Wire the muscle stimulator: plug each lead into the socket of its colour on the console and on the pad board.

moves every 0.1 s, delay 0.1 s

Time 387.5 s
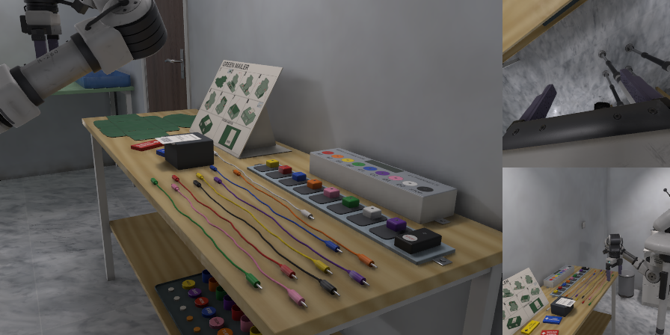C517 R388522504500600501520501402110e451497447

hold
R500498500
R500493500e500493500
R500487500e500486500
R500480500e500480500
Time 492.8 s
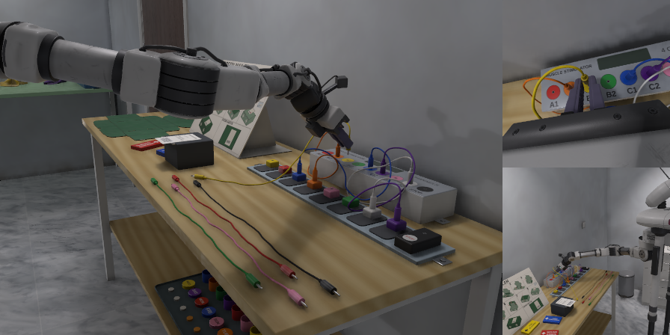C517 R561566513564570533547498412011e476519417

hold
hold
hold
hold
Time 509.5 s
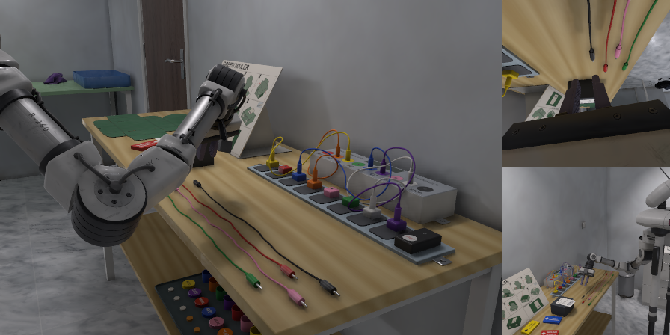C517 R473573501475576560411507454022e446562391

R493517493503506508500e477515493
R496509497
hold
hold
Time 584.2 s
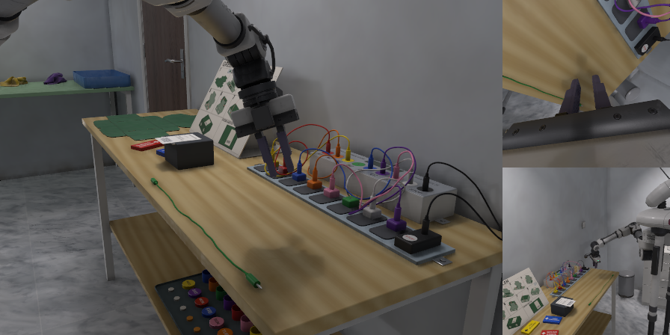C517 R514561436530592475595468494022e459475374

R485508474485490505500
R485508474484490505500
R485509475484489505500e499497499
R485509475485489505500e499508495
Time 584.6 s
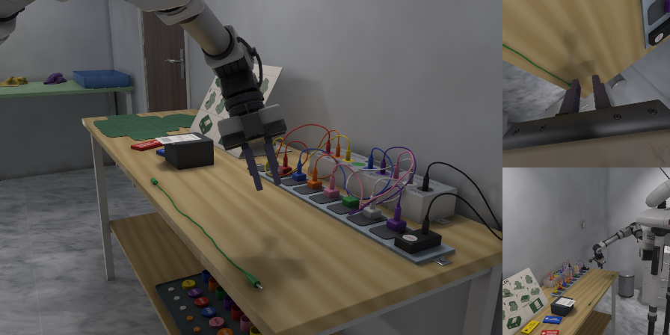C517 R508564425529587459596476515022e458475374

R485511475485489505500e500509496
R486513475485489504500
R486515476484489504500
R486516478485489505500
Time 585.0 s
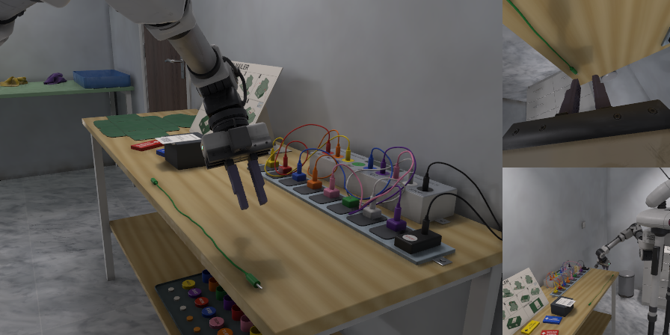C517 R502569415531579446593488535022e458477373

R488518481487491504500
R490518484491494503500
R494512490495497502500
hold
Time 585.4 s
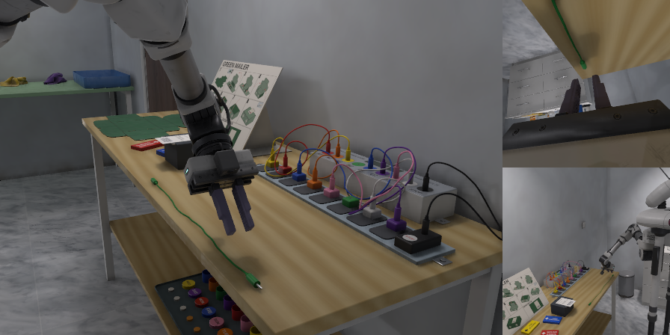C517 R497576408533571438589499546022e460479375

R499501500
hold
R501502499
R505508492
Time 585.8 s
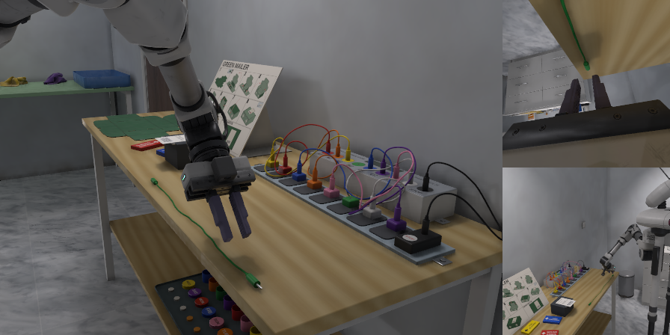C517 R497577407533570437588500547022e460480375

R509516485500499500500
R511522481
R511524481500499500500e497518489
R509521485e495523486
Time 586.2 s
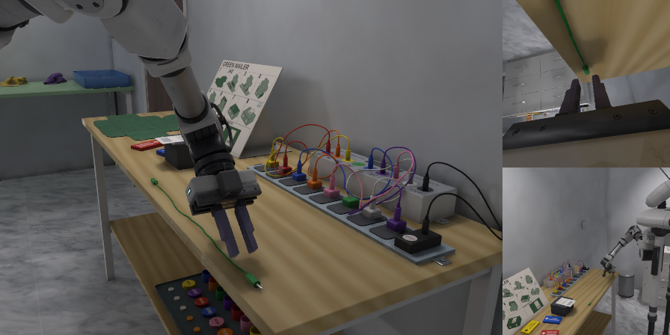C517 R500583402534570437588500547022e460483372

R506517490e496519489
R503509495
hold
hold
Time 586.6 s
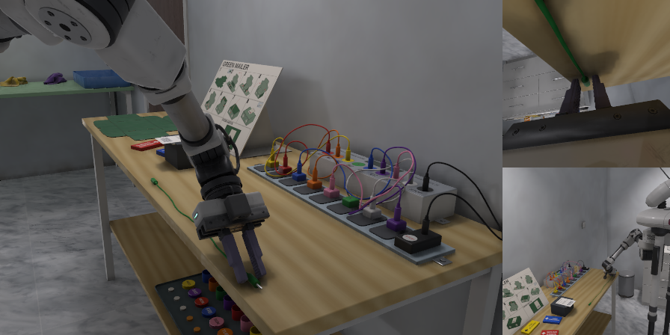C517 R502589397534570437588500548022e458490369

R500501499500500500479
hold
hold
R499501499500500500500
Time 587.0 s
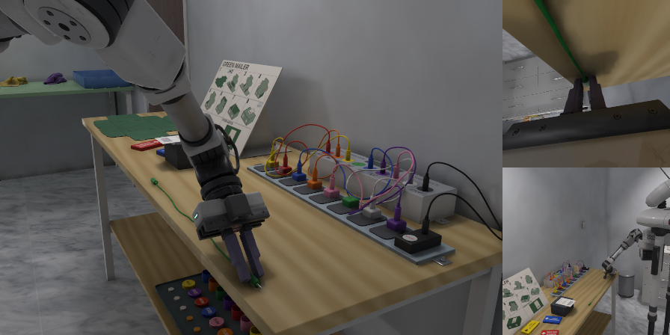C517 R502589397534570437588500548011e458490369

R500499500
R501486501501501500500
R502470503504503499500
R505460509508506497500
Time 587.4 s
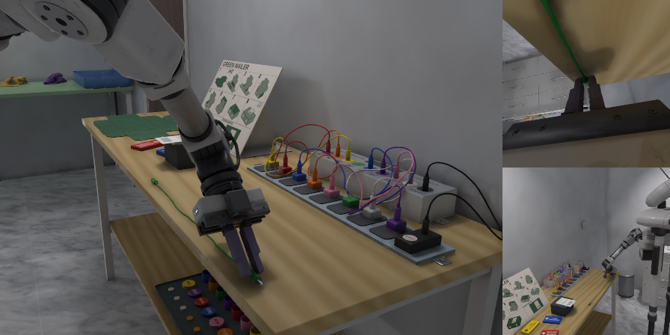C517 R503586397534571438588499547011e458489368

R509458515512509496500
R514460522515511496500e489481494
R517464527515511496500
R519468531515511496500
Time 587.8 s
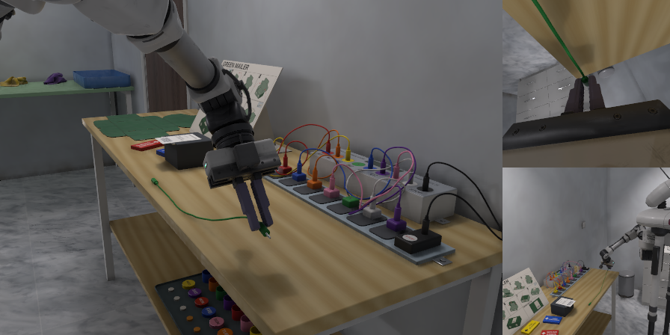C517 R508567406530581449594485532011e452478365

R521472534515511495500
R522476536515511495500
R522479537515511495500e510503511
R522482537515511495500e511504512
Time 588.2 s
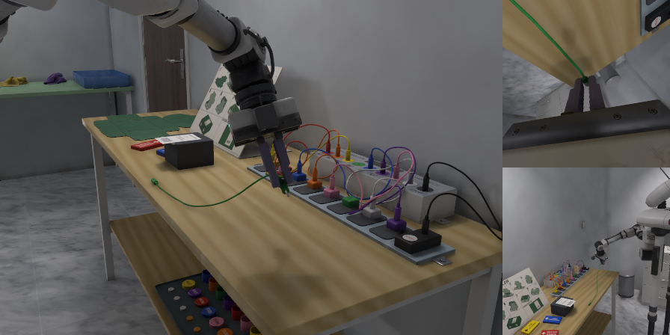C517 R517556420529588463596474511011e455479368

R522484538515510495500e512506513
R523486538515510496500e512510512
R523487538515511496500e512508514
R523488538515511495500
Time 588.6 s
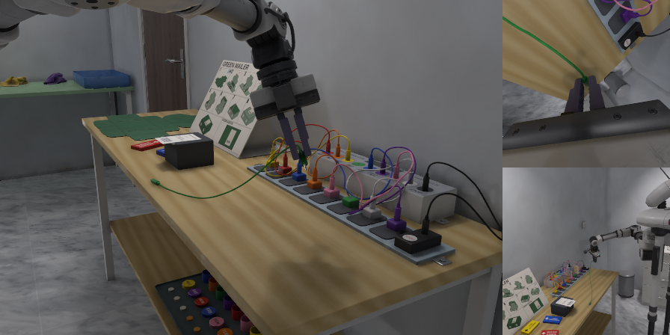C517 R525550434529593476595468493011e459481372

R522490538515511495500
R522492538515511495500
R523492538515511495500
R522494538515510495500e511510517
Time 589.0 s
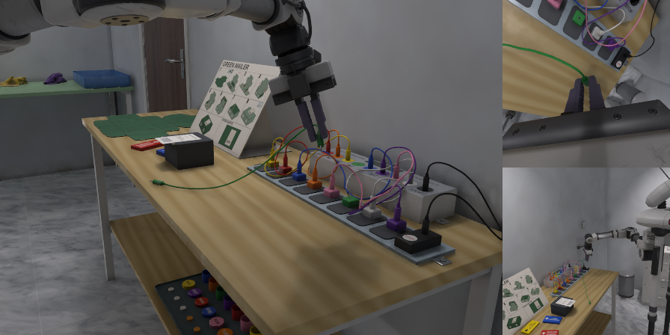C517 R536546452534594493588466468011e466487381

R522495538516510495500e511510518
R522496538516511495500e510513517
R522497537515511495500e510512519
R522499537515511495500
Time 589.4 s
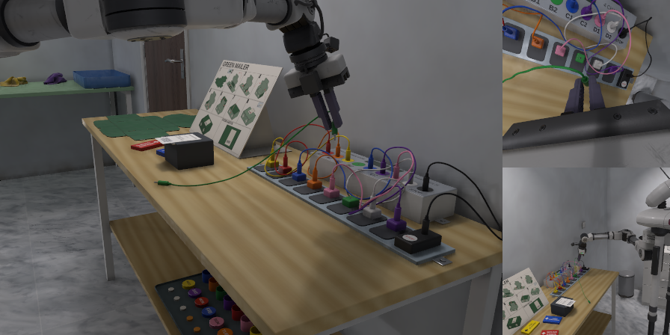C517 R544544466539592506581469450011e469490386

R521501537515511495500
R521503537516511495500
R521504537516511495500
R521507537515511495500e507516522
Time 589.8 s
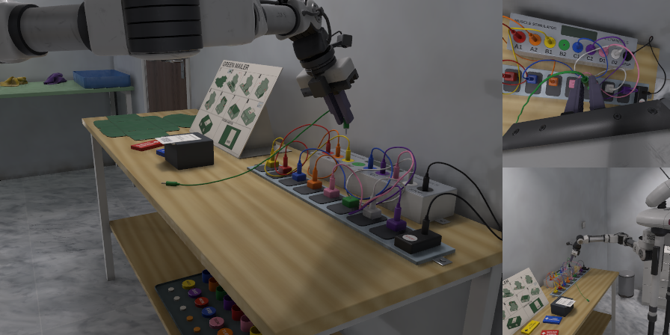C517 R553545481548586519569477432011e473497395

R520510536515511495500
R519513535515510495500
R518518533515510495500
R516527528514510495500e502524519
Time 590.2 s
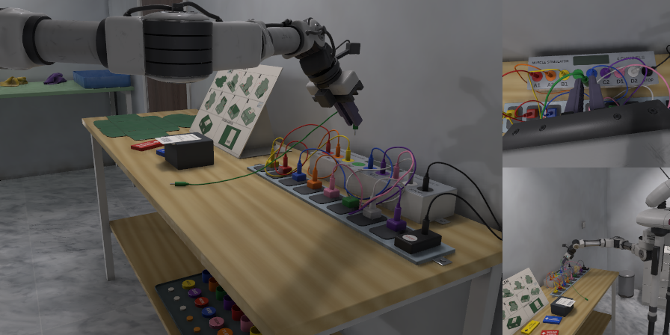C517 R561550496557577529557489418011e476505404

R513534523512509496500
R508534514508505497500
R504530506503502499500
R501518501
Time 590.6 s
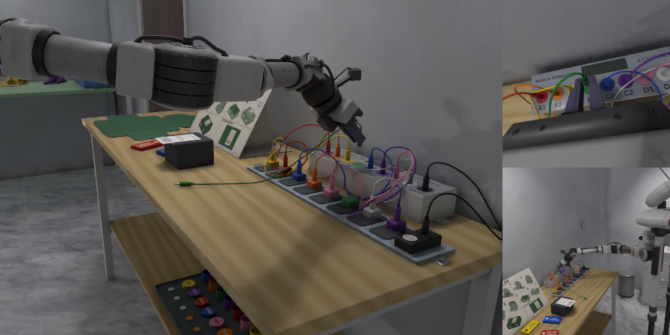C517 R566563504564570533547499412011e476515411

R500507500
hold
hold
hold
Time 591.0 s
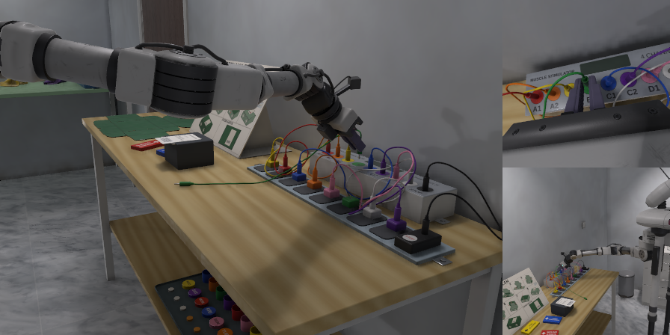C517 R566566505563570533547498412011e476518412

R500500500
R500502500
R500507500
R500510500
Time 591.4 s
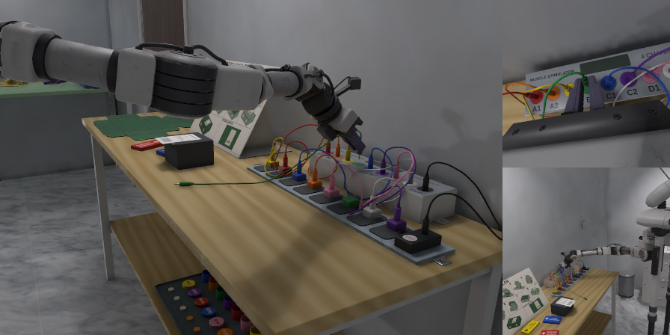C517 R566567505563570533547498412011e476518412

R500510500
R501510500e500501502
R500512500
R500514500500500501500
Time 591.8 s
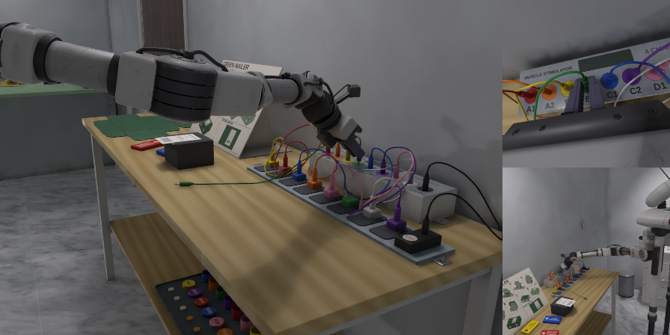C517 R566571505563570533547498412011e475520413

R500518500499500502500
R500517500499500503500
R500515500
R500510500499500502500
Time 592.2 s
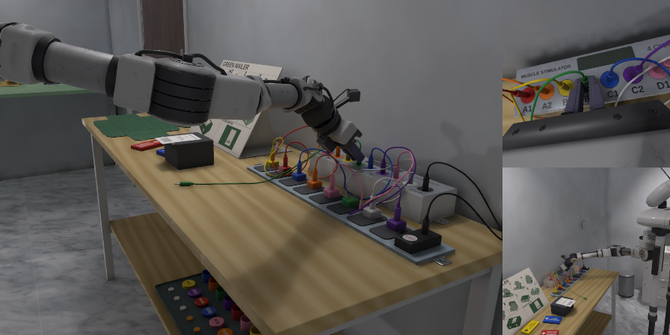C517 R566573505563570533547499412011e475521414

R500502500499500501500
R500498500
R500498500500500500500
hold
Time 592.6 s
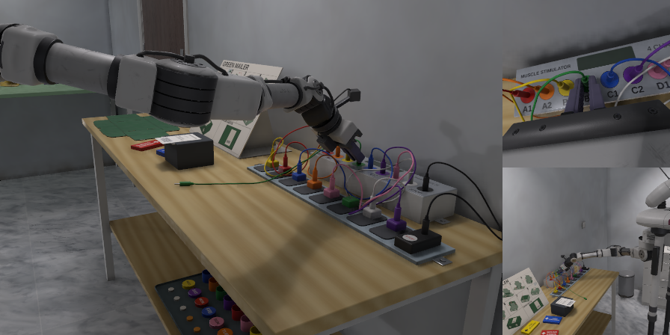C517 R566573505563570533547499412011e475521413

hold
hold
R500498500500500500511
hold
hold
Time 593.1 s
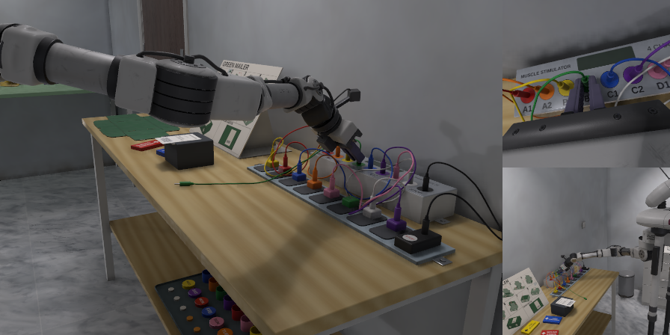C517 R567573505563570533547499412016e475521413

hold
hold
R500501500
R497493499
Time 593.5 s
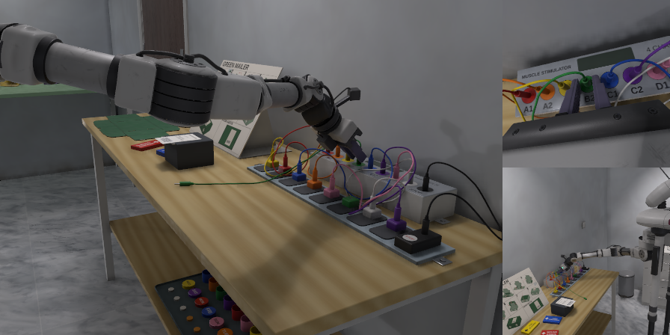C517 R567572505563570533547499412022e475521413

R492479497500500501500e502487491
R486468495498502505500e503478491
R479466495496503512500e504472497
R471471497495504517500
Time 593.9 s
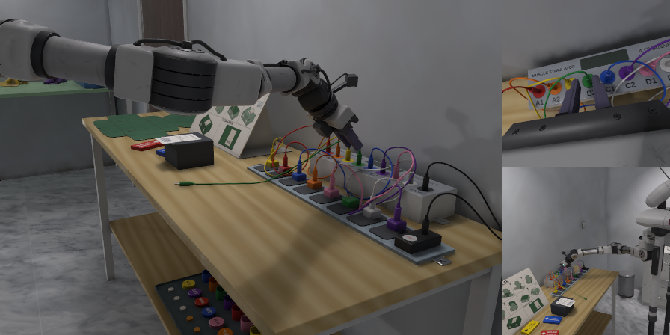C517 R562563503561573531546500411022e476516410

R465478499495504518500
R461485500495504519500
R459490501494504519500e502486509
R458495502494504519500e502489511
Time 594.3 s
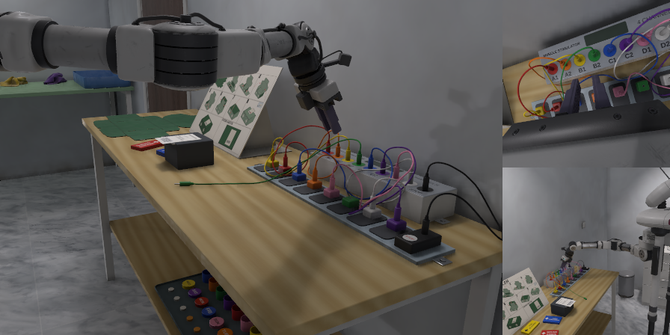C517 R548554503541588523540505408022e477508411

R458498503495504519500e502493512
R458502503495504519500e501497511
R458504504494504519500e501499514
R458505504494505519500e501502515
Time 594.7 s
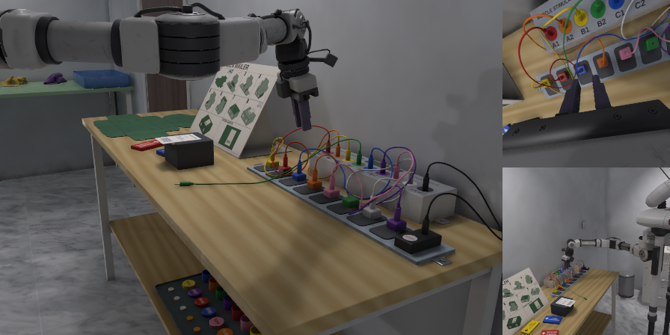C517 R530554504518597515533508406022e477505415

R458506504495505519500e501505514
R459508504495504519500e500506512
R459510504495504519500
R460511504495504519500
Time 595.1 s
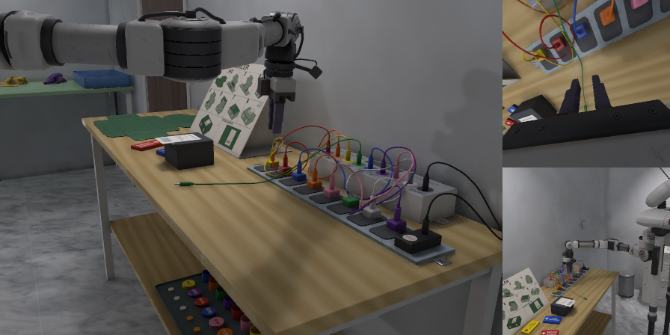C517 R513557506492599507524509403022e478506420

R461511504495504519500
R461512504495504519500
R461514504494504518500
R461516504494504518500e496518508
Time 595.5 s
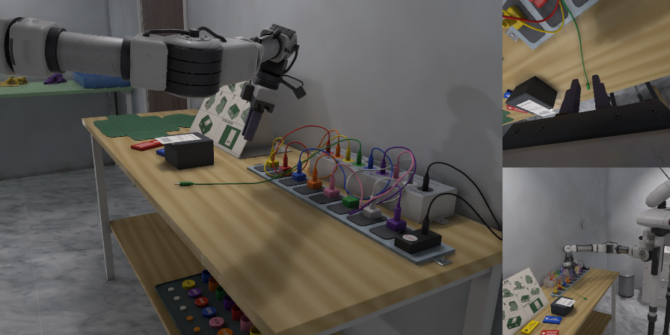C517 R496562508465594502516508402022e477512425

R462517504495504519500e496520509
R464519503495505519500e495523508
R465522503495504518500e494524507
R469523503496504516500e496515505
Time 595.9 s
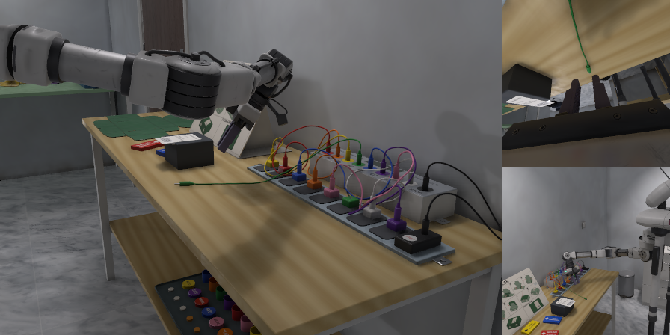C517 R481569510442581498508503400022e476521429

R474523502497503512500e497512504
R483517501498502508500
R492509501
hold
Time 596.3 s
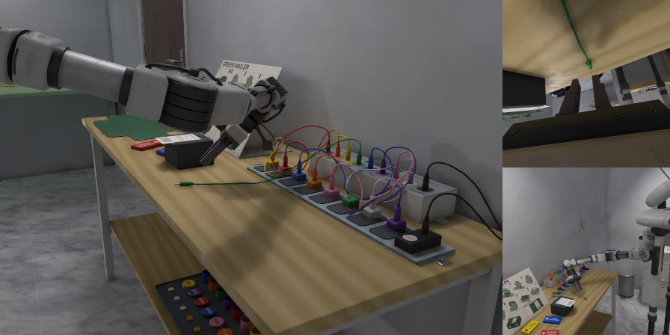C517 R471578511430571498504500400022e474527430

R500499500
hold
R495504498
R487513496500499500500
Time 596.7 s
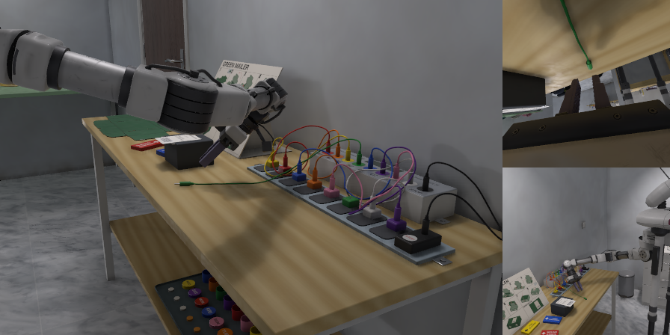C517 R470578510430571498504500400022e474528430

R481520495500498500500
R479524495500498500500
R481523496
R485519497500499500500e497508495
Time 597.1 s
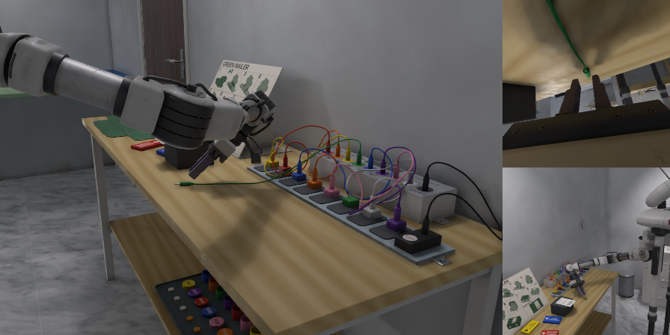C517 R462587509430571496506500400022e471534427

R491512498
R497505499
hold
hold
R500501500500500500479
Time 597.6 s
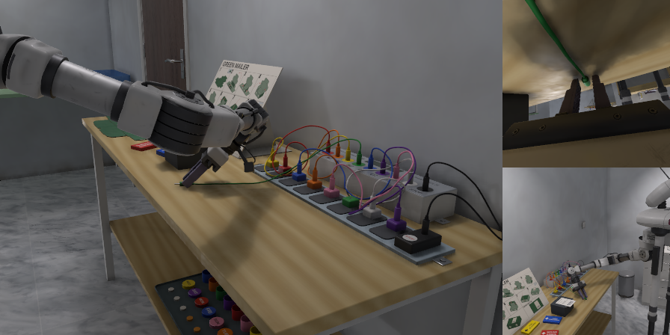C517 R460590508430571496506500400022e471535426

hold
hold
hold
hold
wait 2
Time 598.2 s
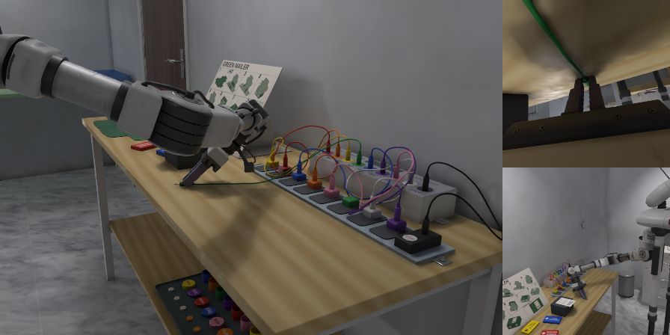C517 R460590508430571496506500400010e471535426

hold
R500493500500500499500
R501477500501499497500
R508462497502498492500
R517455493504497487500
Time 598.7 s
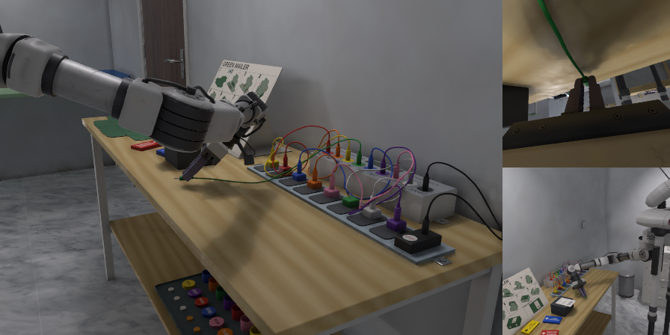C517 R461584508432573496507501400010e472533425

R527457490505496483500e510464482
R534463487505496482500e509463483
R540471485505496481500e506468481
R542476484505496481500e503473479
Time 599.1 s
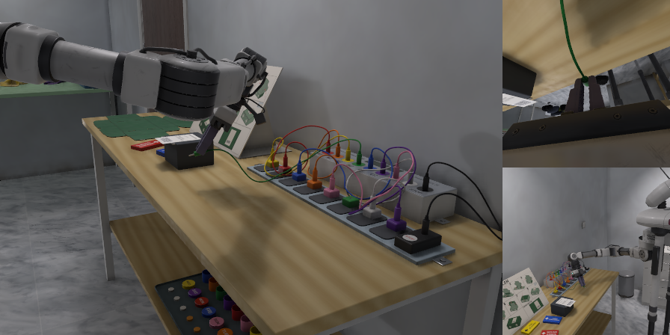C517 R473567503452588498513505401010e476520418

R543480483506496481500e501477478
R544484483506496481500e499480476
R545487482505496481500e498483477
R545489482505495481500e497487478
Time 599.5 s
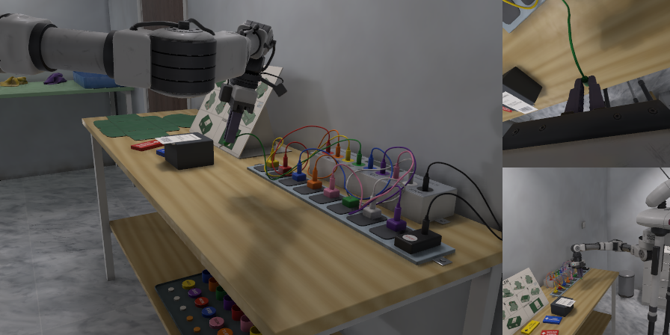C517 R493558495481598504522508403010e476508407

R545491482505495481500e495490475
R545492482506496481500e494491474
R544494482506496481500
R545496482506496481500
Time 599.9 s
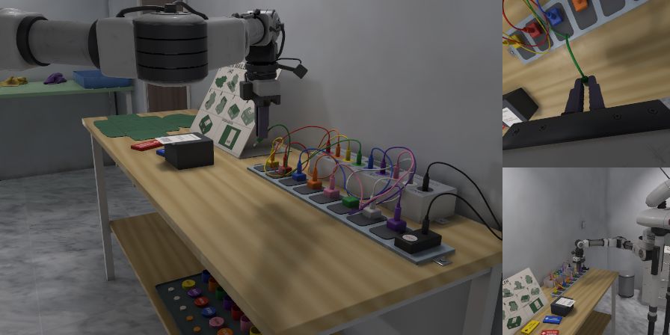C517 R510555488505599510530508405010e474505399

R544498482505496481500
R544501481505496481500e491505477
R544503481506496481500e490507477
R544505481506496481500e488510475
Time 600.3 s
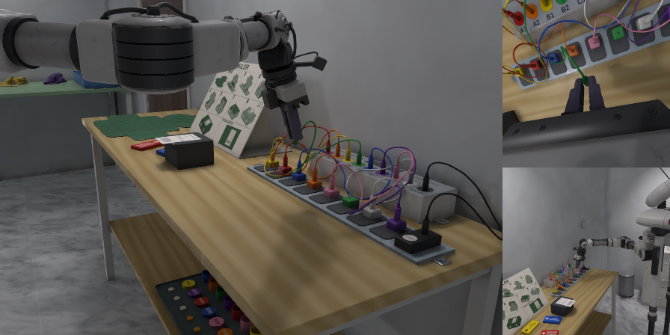C517 R531555479533592519538505408010e470507387

R542509482506496481500e488516478
R542513482506496481500e488521481
R538520484506496481500e487526483
R533530486505496482500e486531486
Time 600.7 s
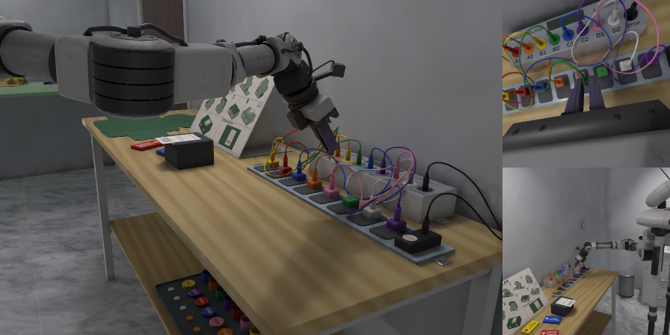C517 R548560471555578529545501411010e465515379

R524535490504497487500e488533493
R513536495503499494500e493526500
R505527499
R501513500
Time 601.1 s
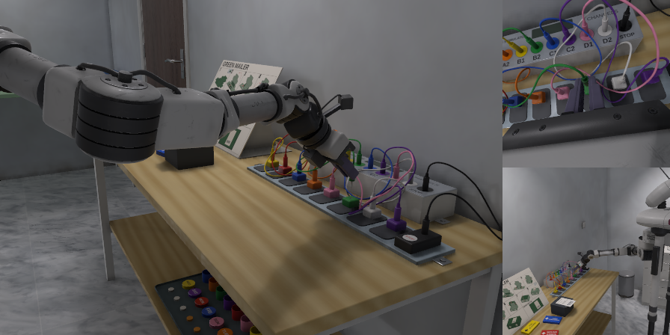C517 R555574468563570533547499412010e461525378

hold
hold
R499505500
R499509501
R500510501
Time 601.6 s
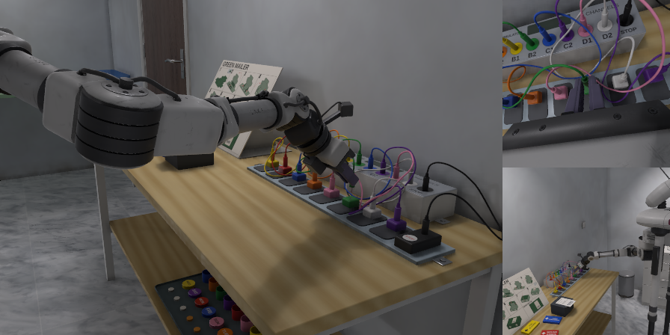C517 R554576468563570533547499412010e461527378

R500510500
R500512500
R500514500
R500517500499500502500
